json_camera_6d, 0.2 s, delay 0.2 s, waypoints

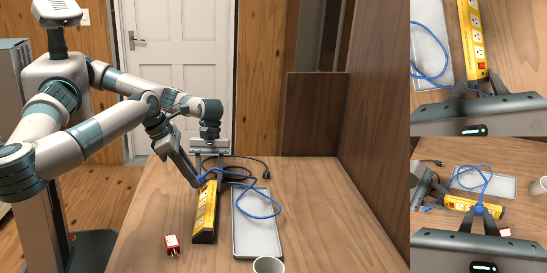R -28 122 1041, 50 78 37, 0 43 -90, 26. L 12 171 1220, -2 100 10, -100 -3 7, 56. Camera 666, -1 -92 -40
{"right": {"position": [-0.028, 0.122, 1.041], "rotation": [0.865, -0.453, -0.216, 0.000, 0.431, -0.903], "gripper": 0.026}, "left": {"position": [0.012, 0.171, 1.220], "rotation": [-0.075, 0.093, -0.993, -0.997, -0.027, 0.073], "gripper": 0.056}}

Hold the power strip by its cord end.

{"right": {"position": [-0.048, 0.172, 1.060], "rotation": [0.862, -0.441, -0.251, -0.059, 0.403, -0.913], "gripper": 0.000}, "left": {"position": [0.012, 0.171, 1.220], "rotation": [-0.082, 0.090, -0.993, -0.997, -0.017, 0.081], "gripper": 0.045}}
